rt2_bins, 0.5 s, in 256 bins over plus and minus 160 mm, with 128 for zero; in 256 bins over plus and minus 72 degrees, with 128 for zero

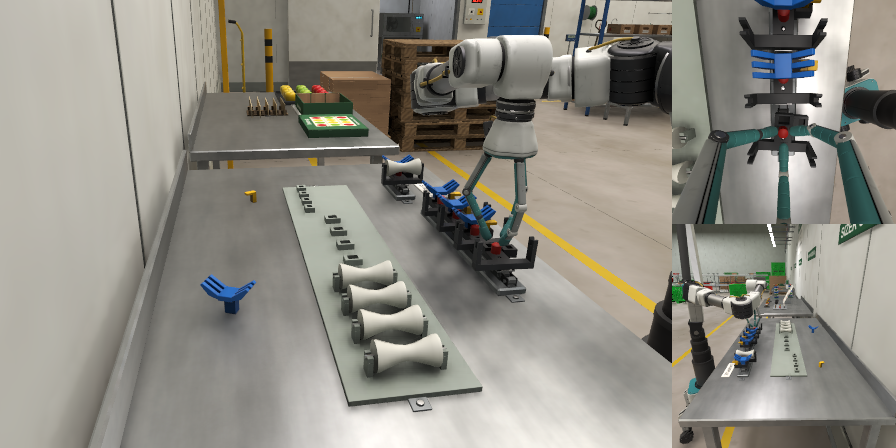R 410 -184 79, -1 0 -100, -61 79 1, 21, tips 0 -18 199, 15 8 199, -15 8 199. Base. Camera 1128 384 438, -52 -77 -37, -84 55 2

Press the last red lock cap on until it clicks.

0 128 128 128 128 128 128 229 128 130 129 126 127 129 129 128 129 128 128 128
